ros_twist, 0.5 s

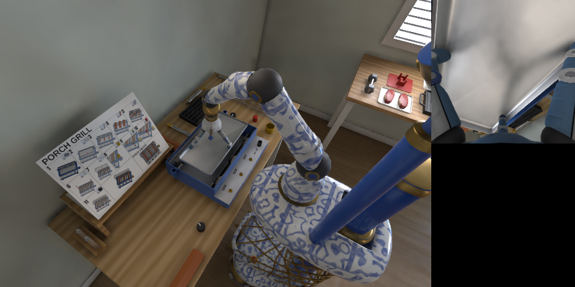R 496 -45 154, -4 1 -100, 100 1 -4, 142, tips 0 -93 133, 96 52 130, -96 54 130. Base. Camera 114 576 1020, 32 -55 -77, -85 -53 3

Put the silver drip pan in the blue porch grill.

twist: {linear: {x: 0.007, y: 0.010, z: -0.054}, angular: {x: -0.02, y: 0.11, z: -0.02}}
gripper: {position: 0.142}
thumb: {thumb_x: 0.000, thumb_y: 0.000, thumb_z: 0.000}
index: {index_x: 0.000, index_y: 0.000, index_z: 0.000}
middle: {middle_x: 0.000, middle_y: 0.000, middle_z: 0.000}
cmd_vel: {linear: {x: 0.000, y: 0.000}, angular: {z: 0.000}}
